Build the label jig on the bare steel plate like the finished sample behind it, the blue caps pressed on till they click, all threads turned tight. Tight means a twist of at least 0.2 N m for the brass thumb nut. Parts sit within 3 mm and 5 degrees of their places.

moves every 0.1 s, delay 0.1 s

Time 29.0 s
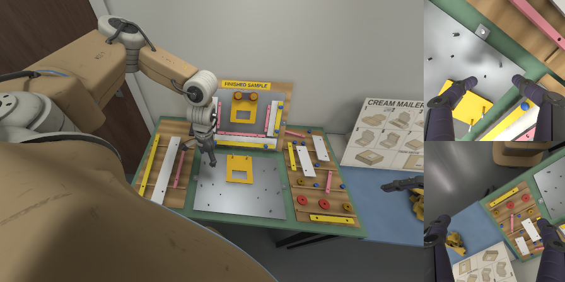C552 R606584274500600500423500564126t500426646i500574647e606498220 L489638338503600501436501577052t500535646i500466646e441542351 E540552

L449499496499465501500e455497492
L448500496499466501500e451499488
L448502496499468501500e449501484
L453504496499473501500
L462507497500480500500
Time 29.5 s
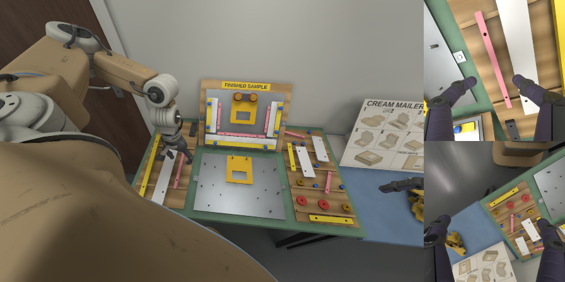C552 R606585274500600500423500564126t500426646i500574647e607498220 L463640336501600500404501527053t500535646i500466646e415543344 E540552

L472510498500487501500
L483510499500492501500
L494505499
L498501498
hold
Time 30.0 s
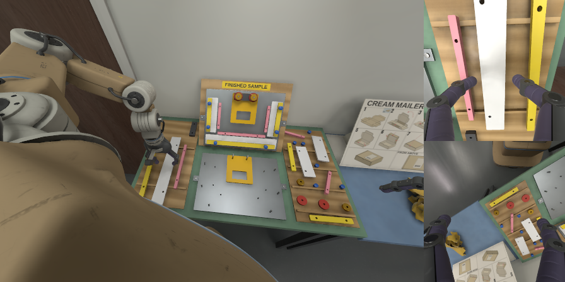C552 R607585274500600500423500564126t500426646i500574647e607498220 L452644336500600500400500509053t500535646i500466646e408544340 E540552

hold
hold
hold
L501498499
L502498499
hold
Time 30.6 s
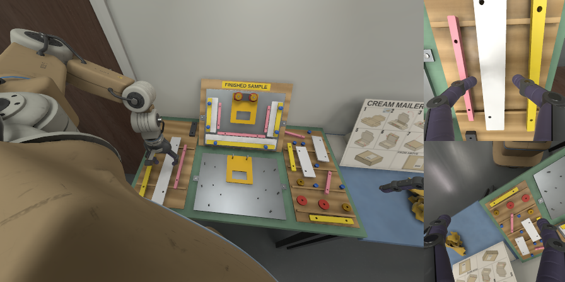C552 R607585274500600500423500564126t500426646i500574647e607498220 L453644336500600500400500509053t500535646i500466646e408544340 E540552

hold
hold
L500504499
L500510500
L500513500
L500513500
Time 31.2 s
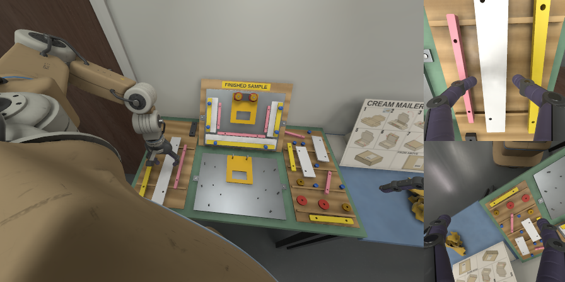C552 R607585274500600500423500564126t500426646i500574647e607498220 L453647336500600500400500509053t500535646i500466646e410545341 E540552

L500512499
L500510498
L500505498
hold
hold
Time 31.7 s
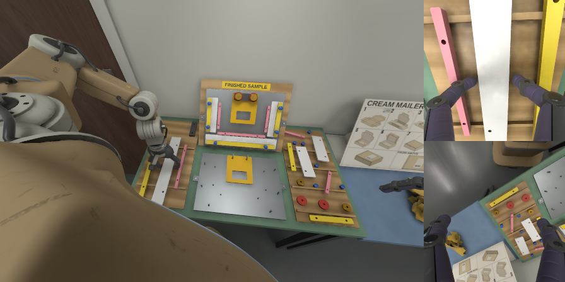C552 R607585274500600500423500564126t500426646i500574647e607498220 L453653336500600500400500509053t500535646i500466646e411547342 E540552

L500498498t500495500i500505500
hold
Lt500495500
L500499498t500495500i500505500
Lt500494500i500505500
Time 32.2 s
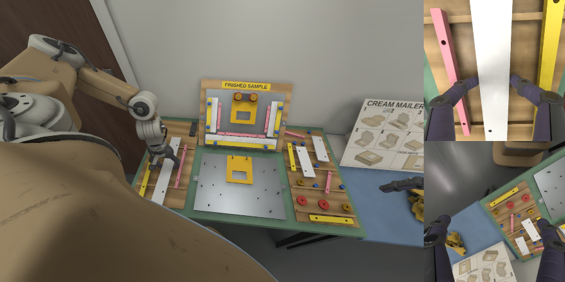C552 R607585274500600500423500564126t500426646i500574647e607498220 L453653336500600500400500509044t500530646i500470647e411547342 E540552

Lt500499500i500501500
Lt500496499i500506499
L500497499t500493498i500512497
L500490499t500491497i500514496
L501481498500501500500
L508472495500505500500t500490497i500514496
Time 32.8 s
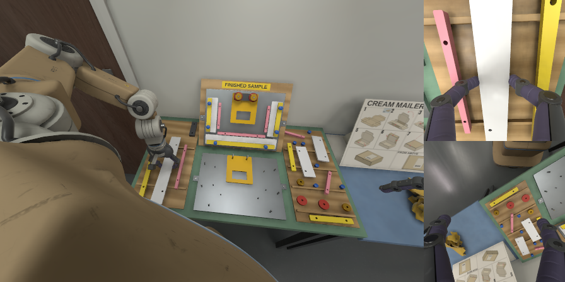C552 R607585274500600500423500564126t500426646i500574647e607498220 L453649336500600500400500510040t500528646i500472646e410546341 E540552

L517467490500510500500i500514497
L532472482500518500500
L546480474500526500500e559496524
L554490469500532501500e577499526
L557495468500536500500e584503516
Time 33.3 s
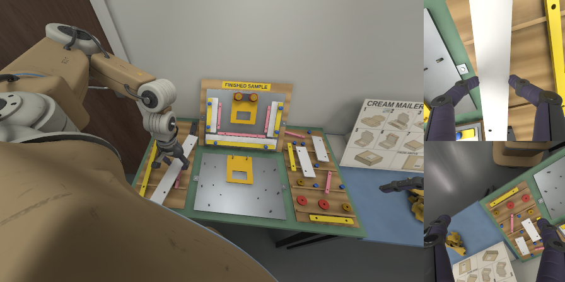C552 R607585274500600500423500564126t500426646i500574647e607498220 L471638327500600500410500545040t500528646i500471647e430544350 E540552

L556498467500538500500e583504507
L554499468500539500500
L555498468500540500500
L556498467500540500500e573496482
L557499467500538499500e569490475
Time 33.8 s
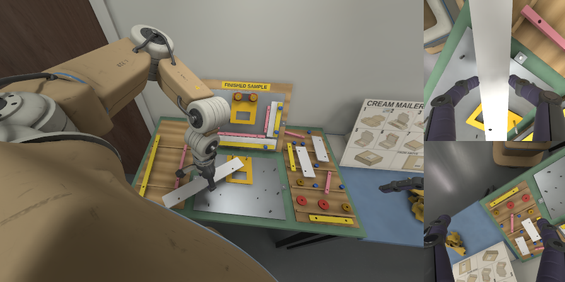C552 R606585274500600500423500564126t500426646i500574647e607498220 L496638312500600500453500588040t500528646i500471647e463545349 E540552

L557501468500536499500e562493470
L550508471499529500500e548503471
L540515476499522500500
L526516484500514499500
L515514491500509498500
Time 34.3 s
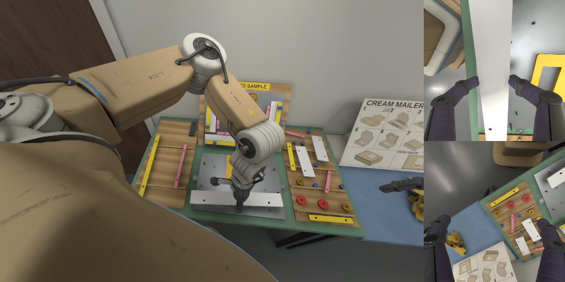C552 R606585274500600500423500564126t500426646i500574647e606498220 L521643299499600500504500600040t500528646i500471647e492545335 E540552

L505508496500504499500
hold
L499499500
hold
L499499500500500499500
L497501501499499497500
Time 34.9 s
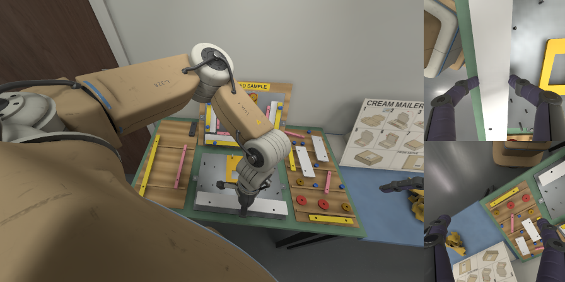C552 R606585274500600500423500564126t500426646i500574647e606498220 L524646297500600500510500600040t500528646i500471647e495548332 E540552

L496502501499499496500
L496504501
L498504500
L499504500
L499504500
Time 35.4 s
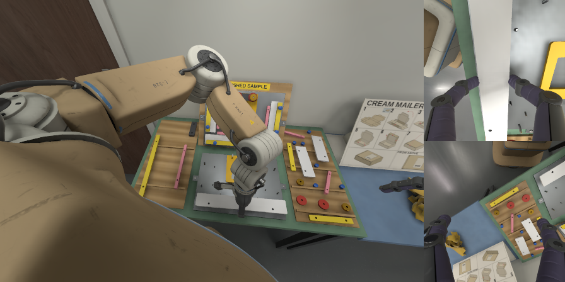C552 R606585274500600500423500564126t500426646i500574647e606498220 L523648298504600499509501600040t500528646i500471647e493550334 E540552

L499506500
L499506500
L499506499
L500506499
L500504499
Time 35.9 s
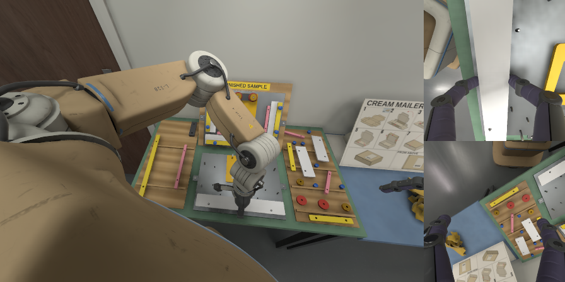C552 R606585274500600500423500564126t500426646i500574647e606498220 L523652298504600499509501600040t500528646i500471647e493553333 E540552

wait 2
Lt500495499i500507498
L499499499t500501500i500501500
L499498499t500502500i500498500
L499497500t500504500i500496500
L499493500t500506500i500494500
L499488499
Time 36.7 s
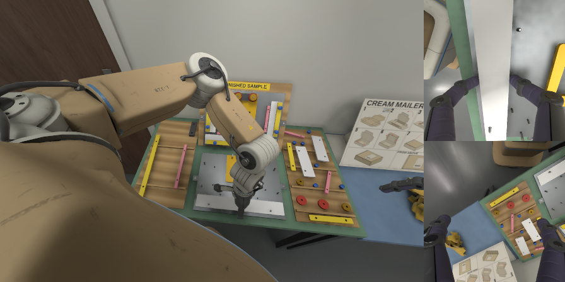C552 R606585274500600500423500564126t500426646i500574647e606498220 L523652298504600499509501600044t500531646i500469647e493553333 E540552

L499486499t500503500i500497500
L499486500
L498491500
hold
hold
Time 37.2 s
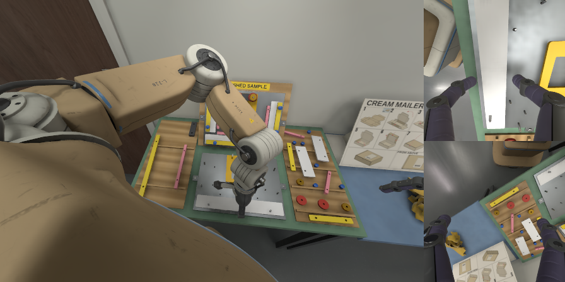C552 R606585274500600500423500564126t500426646i500574647e606498220 L523647298504600499509501600054t500535646i500465646e493549334 E540552

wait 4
L498499500
hold
hold
hold
L499490499t500488500i500512500
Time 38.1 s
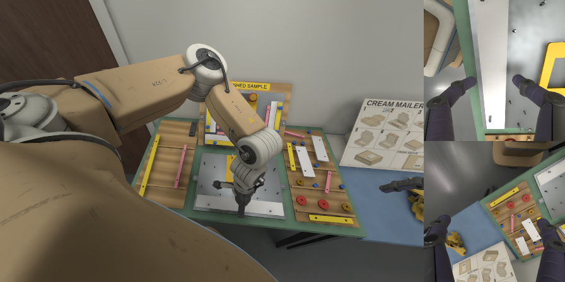C552 R606585274500600500423500564126t500426646i500574647e606498220 L523647298504600499509501600054t500535646i500465646e493549334 E540552

L497482500500501500500t500493499i500510499
L486480507500504500500t500497500i500503500
L472482515500509500500t500496500i500505500
L459489524500515500500t500491498i500513497e464484525
L449495530500520501500t500496500i500504500e453488527
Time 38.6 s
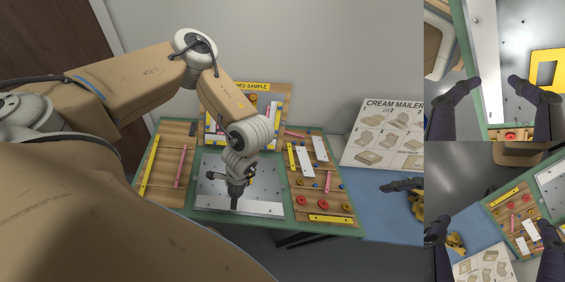C552 R606585274500600500423500564126t500426646i500574647e606498220 L513639304504600499521500598032t500525645i500476646e483542342 E540552

L444499532500525501500t500493498i500511497
L442500533501529501500t500502502i500496502
L444499532501531501500t500501501
L443499532501533501500e424500510
L444499532501534501500t500501500e422502501
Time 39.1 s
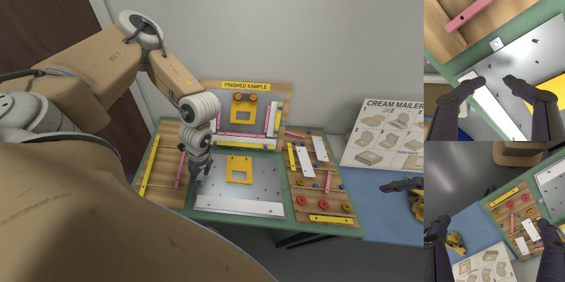C552 R606585274500600500423500564126t500426646i500574647e607498220 L488639319502600498561500579028t500523646i500478646e458540351 E540552

L443500532501534501500i500499500e418505492
L443500531502533501500e422502484
L440499531502533501500
L441499527502531500500
L441500522501528500500
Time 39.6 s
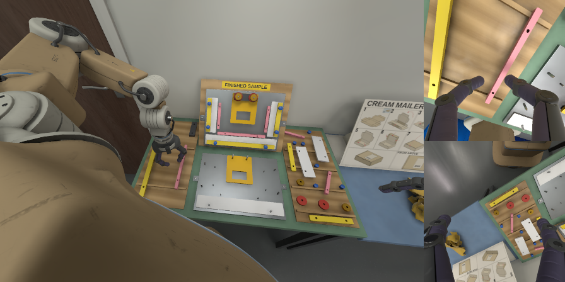C552 R607585274500600500423500564126t500426646i500574647e607498220 L455640337501600499596499527030t500523646i500477647e409541341 E540552

L446503513501522501500
L453506506501517501500
L467509501501512501500
L481510500501508500500
L491507499
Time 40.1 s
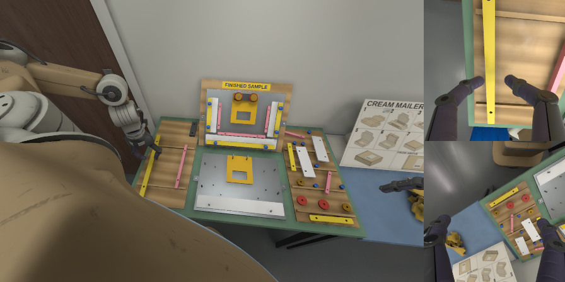C552 R607585274500600500423500564126t500426646i500574647e607498220 L435644341501600499600499500030t500523646i500477647e393542327 E540552

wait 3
L500498499
hold
L501498499
L502498499
hold
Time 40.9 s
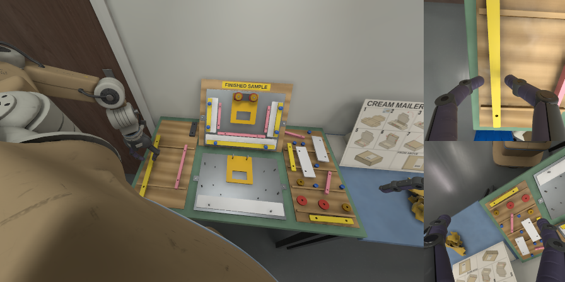C552 R607585274500600500423500564126t500426646i500574647e607498220 L434645341501600500600499499030t500523646i500477647e393542327 E540552

hold
hold
L500503499
L500509500501500501500
L499512500
L500512499
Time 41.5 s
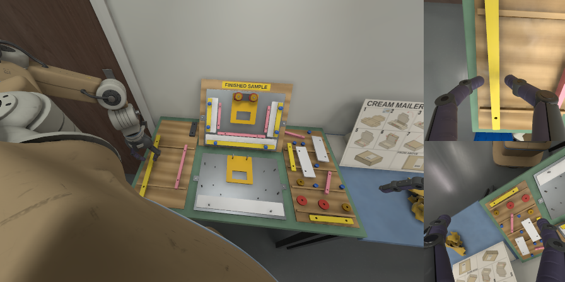C552 R607585274500600500423500564126t500426646i500574647e607498220 L434647341500600500600500499030t500523646i500477647e394542328 E540552

L500510499
L500509499
L500505499
hold
hold
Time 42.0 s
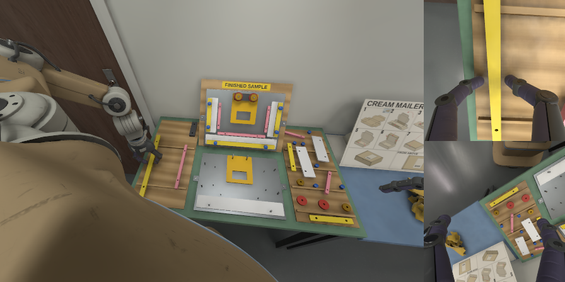C552 R607585274500600500423500564126t500426646i500574647e607498220 L434652341500600500600500499030t500523646i500477647e397543331 E540552

hold
L500498499t500495500i500505500
L500498500
Li500505500
Lt500495500i500505500
Li500505500
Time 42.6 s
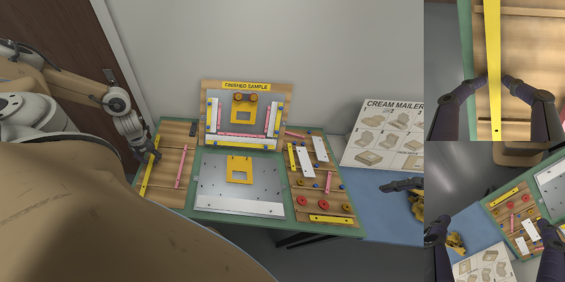C552 R607585274500600500423500564126t500426646i500574647e607498220 L434652342500600500600500499021t500519646i500481647e397543331 E540552

Lt500495500i500505500
Lt500499500i500502500
Lt500497498i500506497
Lt500494497i500511495
L500497499t500491496i500513494
L500490498
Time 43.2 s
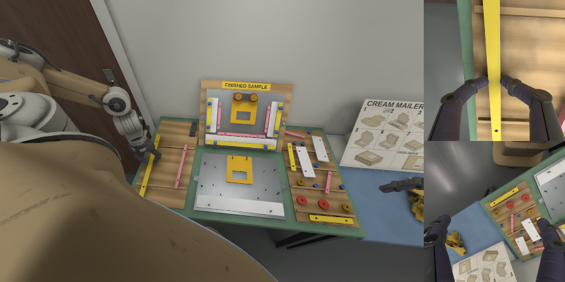C552 R607585274500600500423500564126t500426646i500574647e607498220 L434652342500600500600500499014t500516646i500485646e397543331 E540552

L502481498
L512474497500497500500i500511496
L523472496500493500500
L541480492500486500500
L555490486499480500500
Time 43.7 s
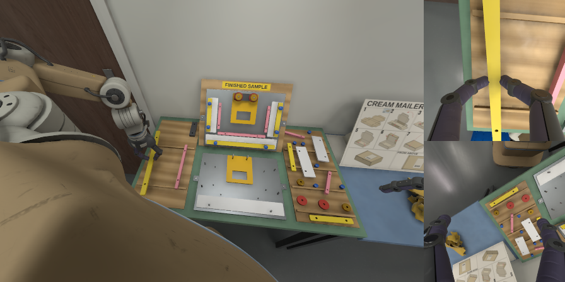C552 R607585274500600500423500564126t500426646i500574647e607498221 L441642341500600501600500506013t500515645i500485646e399542334 E540552

L561497478499475500500e561509539
L561498471500472500500e568510535
L559499465500469500500
L559498463500466499500
L557499462499465499500
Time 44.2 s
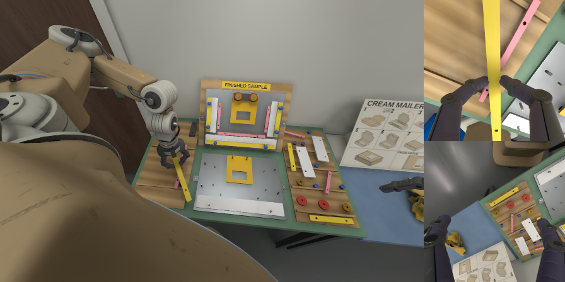C552 R607585274500600500423500564126t500426646i500574647e607498220 L468641330500600501589500545013t500515645i500485646e427545348 E540552

L558498461499465499500e585507500
L558498461500466500500e588498492
L558498461500466500500e584496482
L557498462500469500500e575494474
L556499462500471499500e566497469
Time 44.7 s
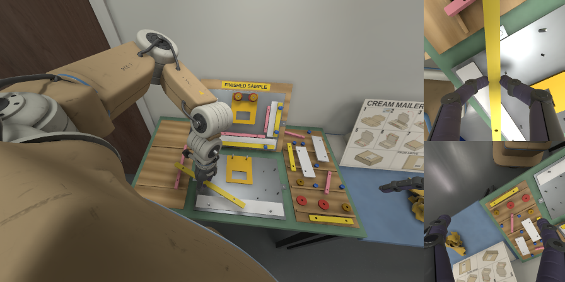C552 R606585274500600500423500564126t500426646i500574647e606498220 L500641309499600500543500590013t500515645i500485646e477547345 E540552

L551502465500477499500
L542506471499483499500
L529509480499488499500
L517510488500493499500
L507506495
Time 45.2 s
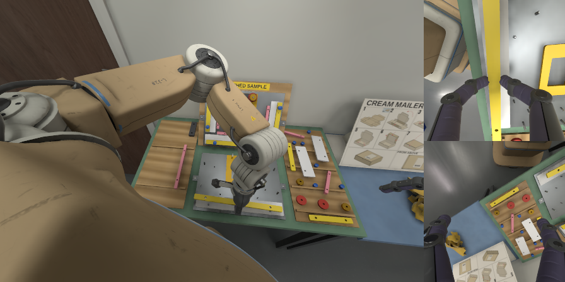C552 R606585274500600500423500564126t500426646i500574647e606498220 L522644295499600500511500599013t500515645i500485646e495551332 E540552

L501502498
hold
hold
hold
hold
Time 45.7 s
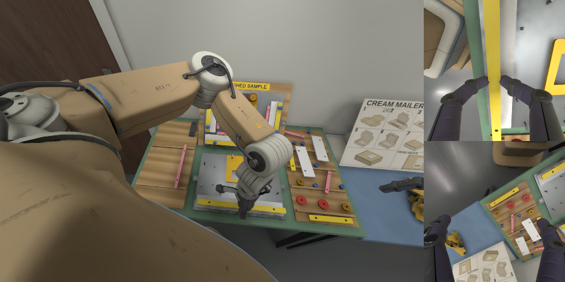C552 R606585274500600500423500564126t500426646i500574647e606498220 L524646294500600500510500599013t500515645i500485646e496551331 E540552

L498499500
hold
L498499500
L498499500
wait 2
L498500500500499500500
L497502500500499499500
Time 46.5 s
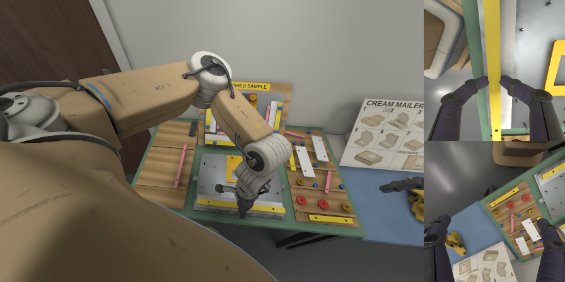C552 R606585274500600500423500564126t500426646i500574647e606498220 L523646295500600500510500599013t500515645i500485646e495552332 E540552

L498503500
L499503500
L499504500
L498504500
L498506500
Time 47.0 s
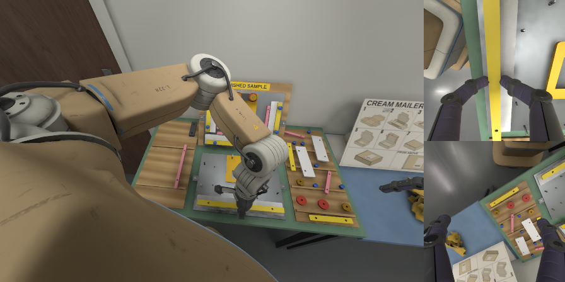C552 R606585274500600500423500564126t500426646i500574647e606498220 L523648295501600500509500600013t500515645i500485646e495553332 E540552

L499508500
L499506499
hold
hold
Lt500494498i500509497
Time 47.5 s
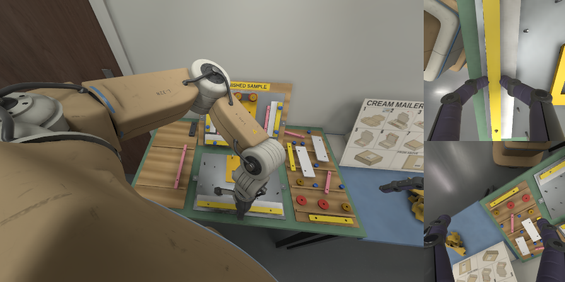C552 R606585274500600500423500564126t500426646i500574647e606498220 L523651295501600500509500600013t500515645i500485646e494555331 E540552

L499498500t500498499i500503499
Lt500501500i500499500
L499496500t500503500i500497500
L499490499t500505500i500495500
L497483501t500512500i500487500
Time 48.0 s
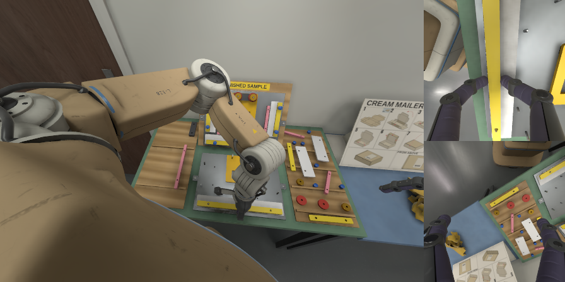C552 R606585274500600500423500564126t500426646i500574647e606498220 L523650295501600500509500600018t500517645i500483646e494554331 E540552

L488480511500500499500i500489500
L477481524500500498500t500507500i500493500
L465489536499500497500e455486533
L457495545499500496500
L453498549499500494500
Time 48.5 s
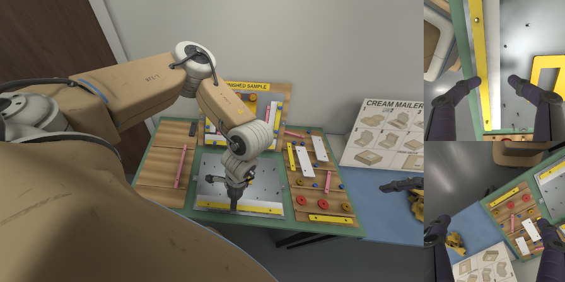C552 R606585274500600500423500564126t500426646i500574647e606498221 L515643303504600500509500600039t500528646i500473647e484549341 E540552

L454499548500500494500
L454499548500500493500
L453499549499500493500
L453499549499500493500
L454499548500500493500
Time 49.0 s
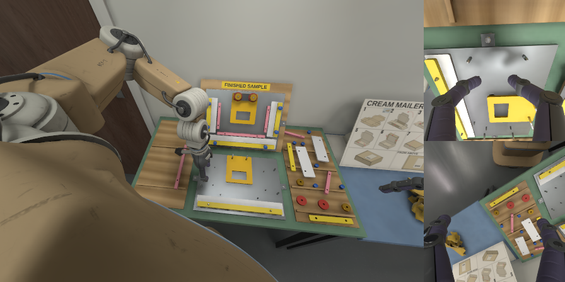C552 R606585274500600500423500564126t500426646i500574647e607498220 L492643328515599498509500600039t500528646i500473647e440546351 E540552

L457499550500500492500e436493479
L460499553500500492500e452492480
L469499557500500492500
L478499559500500493500
L494498561500500494500
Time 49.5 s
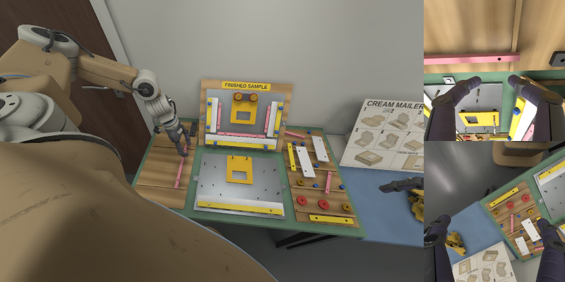C552 R607585274500600500423500564126t500426646i500574647e607498220 L472643356529596497509500600039t500528646i500473647e411543342 E540552

L508498560500500495500
L517499557500500495500
L518501549501500496500
L514504535
L509506521501499499500
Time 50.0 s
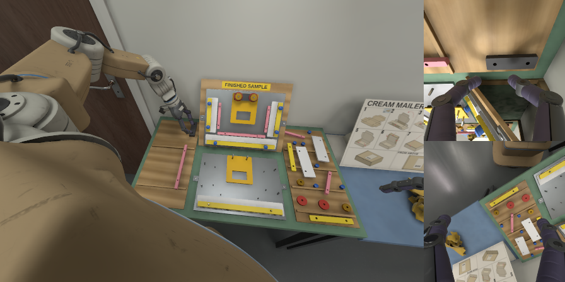C552 R607585274500600500423500564126t500426646i500574647e607498220 L475644385538592495510501599039t500528646i500473647e424546347 E540552

L504504509
hold
L500499499501500500500
hold
hold
